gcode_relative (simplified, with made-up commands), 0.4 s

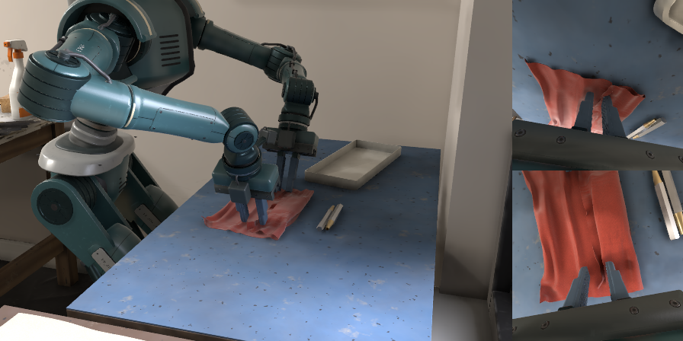R 346 -281 25, 9 41 -91, 98 -21 0, 27. L 385 -104 23, -9 -43 -90, 98 -19 -1, 14. Base. Camera 502 -1341 475, -13 94 -32, 99 15 1

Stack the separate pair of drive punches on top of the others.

T1 G91 G1 X42.2 Y29.7 Z29.6 A-9.7 B2.1 C0.4 S45.6
T2 G91 G1 X-17.6 Y49.2 Z33.4 A-4.1 B0.9 C0.0 S30.2
